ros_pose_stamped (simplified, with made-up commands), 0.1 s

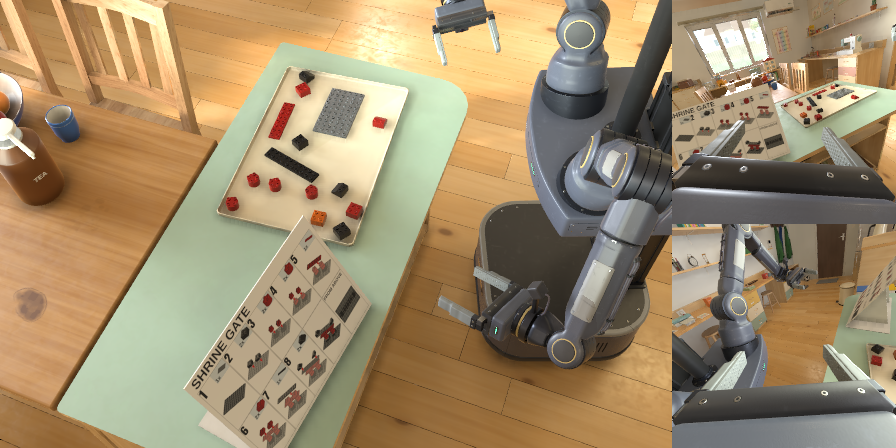R 333 -95 1036, -19 93 -33, 98 16 -14, 110. L 386 479 986, 78 -61 -16, -62 -71 -33, 110. Base. Camera 524 1146 2220, 7 -55 -83, -100 -2 -7
right_pose: {position: {x: 0.3327, y: -0.0948, z: 1.0360}, orientation: {x: -0.558, y: -0.593, z: -0.333, w: 0.476}}
right_gripper: {position: 0.1100}
left_pose: {position: {x: 0.3856, y: 0.4792, z: 0.9863}, orientation: {x: 0.667, y: -0.366, z: 0.640, w: 0.105}}
left_gripper: {position: 0.1100}
base: {forward: 0.0000, left: 0.0000, turn_left: 0.000}

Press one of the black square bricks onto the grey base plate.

right_pose: {position: {x: 0.3329, y: -0.0947, z: 1.0359}, orientation: {x: -0.558, y: -0.593, z: -0.333, w: 0.476}}
left_pose: {position: {x: 0.3859, y: 0.4792, z: 0.9861}, orientation: {x: 0.667, y: -0.366, z: 0.640, w: 0.104}}
base: {forward: 0.0114, left: -0.0095, turn_left: 0.120}
